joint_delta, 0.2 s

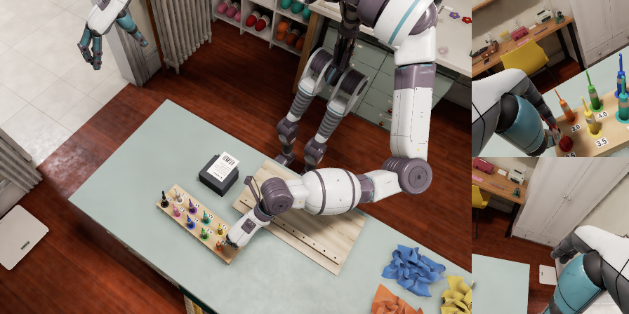R joints 95 46 -49 97 57 -104 47, 750 -291 586, 0 0 -100, 98 -20 -1, 119, tips 21 -13 152, 30 130 154, 6 130 155. L joints 53 38 -46 93 30 -66 49, 798 210 121, 7 -12 -99, -99 -11 -5, 0, tips 22 -44 153, 25 -70 155, 9 -56 79. Torso joints 550. Base. Camera 1027 415 1242, -35 -33 -87, -70 72 1

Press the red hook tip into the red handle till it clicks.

R501500500500500500500500t500500500m500500500 L498499499497498503500500t503478493i504522491m500500500 B500500500
